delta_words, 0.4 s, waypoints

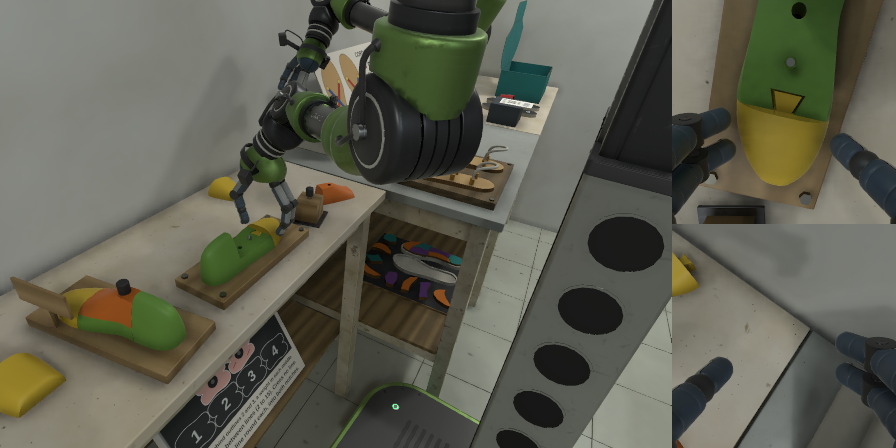R -107 290 1046, -49 86 11, -16 -21 96, 70, tips 0 -44 146, 12 43 147, -12 43 147. L -121 439 686, -3 99 -13, -93 2 36, 65, tips 0 40 145, 12 -43 147, -12 -40 146. Base. Camera 1312, 3 54 84, 100 -5 0

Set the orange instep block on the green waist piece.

R right 0 open 1t500500500i500500500m500501500 L right 87 up 34 away 123 tipaway 3 cw 24 tipright 5 open 15t500509501i500496500m500493500 B500500500
